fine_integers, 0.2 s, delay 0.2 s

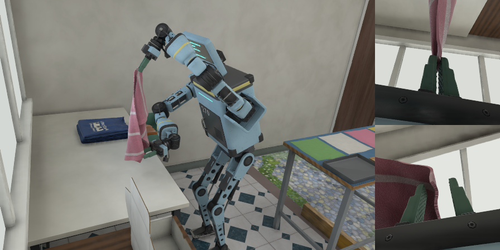R 577 144 972, 96 28 -7, -28 96 0, 36. L 571 87 1412, 56 -1 -83, 9 99 5, 5. Base. Camera 1002 1477 1769, -41 -82 -40, -90 43 6
57678,14409,97235,-2330,16334,2137,3571,57054,8669,141249,1371,25416,288,521,0,0,0

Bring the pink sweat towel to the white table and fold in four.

57780,14507,97337,-2330,16333,2137,3171,57016,8649,141298,1364,25410,285,691,1,14,0
